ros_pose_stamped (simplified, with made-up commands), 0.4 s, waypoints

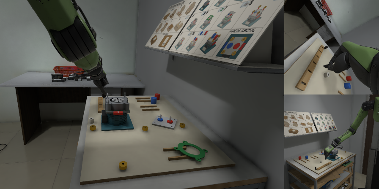R 454 -435 921, 14 -38 -91, 99 -1 15, 0, tips 15 40 124, 16 54 125, 6 44 65, -10 41 58. Base. Camera -435 -394 1193, 92 -26 -30, -25 -97 7
pose: {position: {x: 0.4542, y: -0.4347, z: 0.9211}, orientation: {x: 0.707, y: 0.676, z: -0.085, w: 0.189}}
gripper: {position: 0.0000}
thumb: {thumb_x: 0.0147, thumb_y: 0.0397, thumb_z: 0.1243}
index: {index_x: 0.0163, index_y: 0.0541, index_z: 0.1254}
middle: {middle_x: 0.0062, middle_y: 0.0440, middle_z: 0.0652}
ring: {ring_x: -0.0099, ring_y: 0.0414, ring_z: 0.0579}
base: {forward: 0.0000, left: 0.0000, turn_left: 0.000}

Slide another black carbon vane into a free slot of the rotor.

pose: {position: {x: 0.3955, y: -0.4999, z: 0.9442}, orientation: {x: 0.672, y: 0.704, z: -0.064, w: 0.220}}
thumb: {thumb_x: 0.0152, thumb_y: 0.0472, thumb_z: 0.1217}
index: {index_x: 0.0173, index_y: 0.0472, index_z: 0.1234}
middle: {middle_x: 0.0062, middle_y: 0.0447, middle_z: 0.0648}
ring: {ring_x: -0.0099, ring_y: 0.0411, ring_z: 0.0580}
